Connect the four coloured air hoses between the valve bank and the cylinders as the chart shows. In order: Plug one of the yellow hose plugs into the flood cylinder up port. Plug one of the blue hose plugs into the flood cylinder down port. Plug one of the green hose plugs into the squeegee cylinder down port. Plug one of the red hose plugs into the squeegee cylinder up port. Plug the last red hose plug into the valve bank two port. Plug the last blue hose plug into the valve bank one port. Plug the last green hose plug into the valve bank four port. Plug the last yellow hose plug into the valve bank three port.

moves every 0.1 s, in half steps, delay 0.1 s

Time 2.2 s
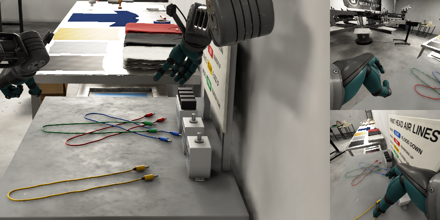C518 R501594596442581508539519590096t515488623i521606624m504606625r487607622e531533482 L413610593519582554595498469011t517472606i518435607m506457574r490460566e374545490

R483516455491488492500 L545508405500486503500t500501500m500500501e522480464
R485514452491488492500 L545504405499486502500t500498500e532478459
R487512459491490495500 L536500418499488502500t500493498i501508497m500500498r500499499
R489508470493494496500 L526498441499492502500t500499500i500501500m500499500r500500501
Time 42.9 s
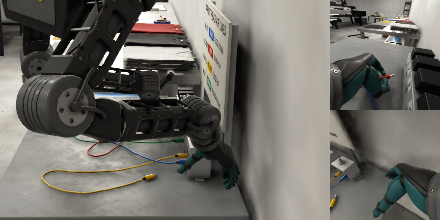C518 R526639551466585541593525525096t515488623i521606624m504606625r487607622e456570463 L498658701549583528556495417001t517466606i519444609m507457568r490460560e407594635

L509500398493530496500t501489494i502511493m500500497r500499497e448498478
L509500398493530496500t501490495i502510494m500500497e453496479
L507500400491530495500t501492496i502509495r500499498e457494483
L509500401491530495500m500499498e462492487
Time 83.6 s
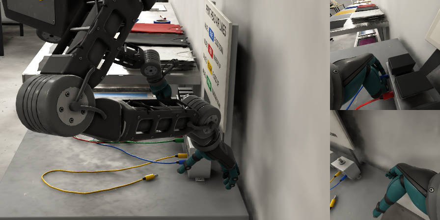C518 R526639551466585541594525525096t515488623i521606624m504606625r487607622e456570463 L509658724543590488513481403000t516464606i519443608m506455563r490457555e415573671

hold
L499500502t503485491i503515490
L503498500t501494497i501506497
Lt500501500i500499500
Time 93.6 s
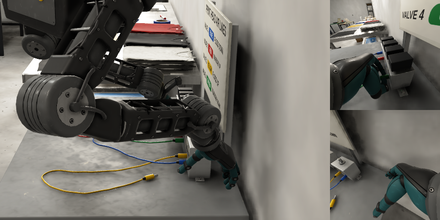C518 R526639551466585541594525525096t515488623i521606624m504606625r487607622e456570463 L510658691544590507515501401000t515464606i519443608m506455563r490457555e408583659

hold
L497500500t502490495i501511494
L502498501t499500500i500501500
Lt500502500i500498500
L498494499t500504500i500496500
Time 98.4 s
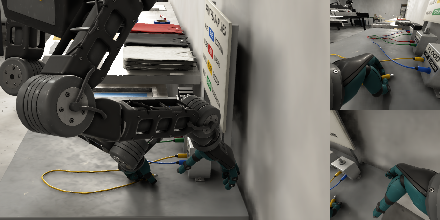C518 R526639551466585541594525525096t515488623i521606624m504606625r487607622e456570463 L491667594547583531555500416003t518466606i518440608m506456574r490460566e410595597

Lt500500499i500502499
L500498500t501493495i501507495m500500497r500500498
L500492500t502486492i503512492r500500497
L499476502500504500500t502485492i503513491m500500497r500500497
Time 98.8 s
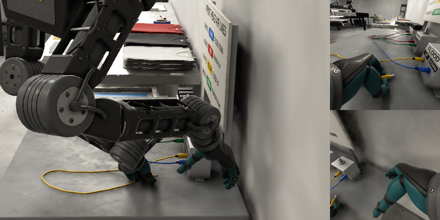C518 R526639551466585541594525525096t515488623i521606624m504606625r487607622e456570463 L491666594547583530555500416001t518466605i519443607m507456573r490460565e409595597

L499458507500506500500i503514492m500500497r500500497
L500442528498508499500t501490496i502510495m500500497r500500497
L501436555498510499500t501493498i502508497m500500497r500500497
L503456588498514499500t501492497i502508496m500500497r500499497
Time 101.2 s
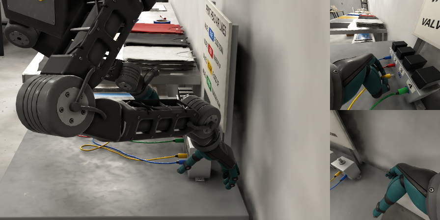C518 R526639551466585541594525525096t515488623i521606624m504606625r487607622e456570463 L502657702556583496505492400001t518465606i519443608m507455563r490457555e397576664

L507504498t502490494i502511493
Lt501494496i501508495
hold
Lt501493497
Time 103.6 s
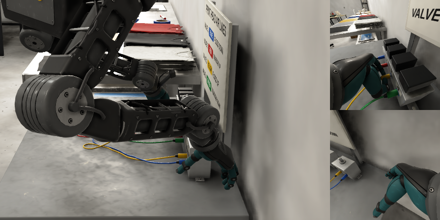C518 R525640551466585541593525525096t515488623i521606624m504606625r487607622e456570463 L508658702545589497509492401001t517465606i518443608m507455563r490457555e407579664

L543490499500498497500
Lt504481488
hold
hold
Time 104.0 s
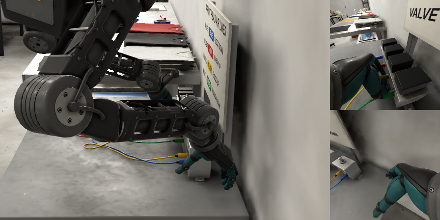C518 R525640551466584541593526525096t515488623i521606624m504606625r487607622e456570463 L510658702545589498511492401000t515464605i518443608m507455563r490457555e409579663

hold
L513494500e501494506
L498498499e489492507
L492500501
L487502500
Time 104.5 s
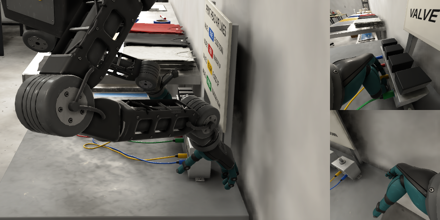C518 R526639551466585541594525525096t515488623i521606624m504606625r487607622e456570463 L510658702547588497510492401000t516464605i519443608m507455563r490457555e407578664

hold
hold
hold
L497500500t501490495i502511494
L502498501t499500500i500501500
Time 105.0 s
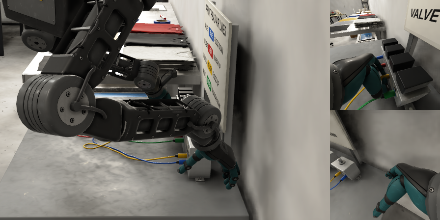C518 R526639551466585541594525525096t515488623i521606624m504606625r487607622e456570463 L510658702547588497510492401000t517464606i519443608m507455563r490457555e407578664

Lt500502500i500498500
L498494499t501505501i500496500
L491474498t500510500i499489499m500501503r500501503
L483450499t499517501i497480498m500501507r500502506
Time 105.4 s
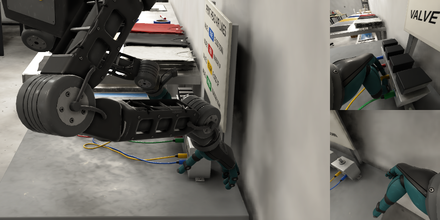C518 R526639551466585541594525525096t515488623i521606624m504606625r487607622e456570463 L509656702546589497510492401009t517471606i518437608m507455563r490457556e406578665

L466434500502502494500t499512501i498485499m500502507r500503507
L452426499506502487500t500507500m500500506r500501506e423456524
L436424496507502482500m500500505r500500504e410442524
L430424497508504481500r500500503e408430520
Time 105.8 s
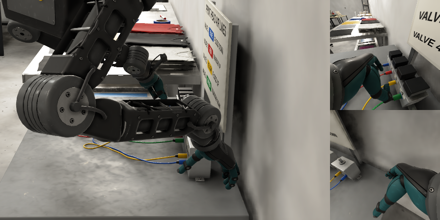C518 R526639551466585541593525525096t515488623i521606624m504606625r487607622e456570463 L500640702553585500509494401028t516483607i516423607m507457572r490460564e391569669

L430426497508504478500e411420517
L433430497508504478500e422414516
L446444497507502482500e443422515
L463460498505502488500e463438514
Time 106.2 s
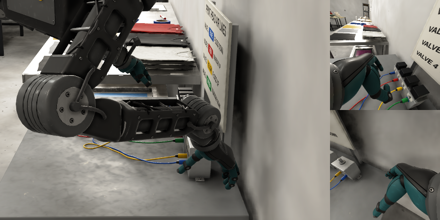C518 R525639551466584541593525525096t515488623i521606624m504606625r487607622e456570463 L487625701565576503506500400029t516483607i516422607m507457574r490460566e375552673

L483478499e481466508
L493492499
hold
hold
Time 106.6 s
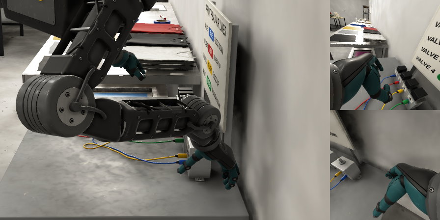C518 R526639551466585541594525525096t515488623i521606624m504606625r487607622e456570463 L485622701567574503505500400029t516483607i516422607m507457574r490460566e373547674

hold
hold
hold
hold
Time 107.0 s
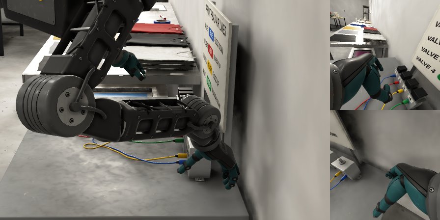C518 R526639551466585541594525525096t515488623i521606624m504606625r487607622e456570463 L484623701567575503505500400029t516483607i516422607m507457574r490460566e373547674

hold
hold
hold
hold
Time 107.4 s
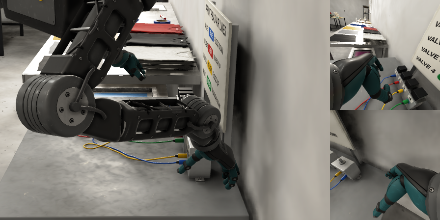C518 R526639551466585541594525525096t515488623i521606624m504606625r487607622e456570463 L484623701567575503505500400029t516483607i516422607m507457574r490460566e373547674

done
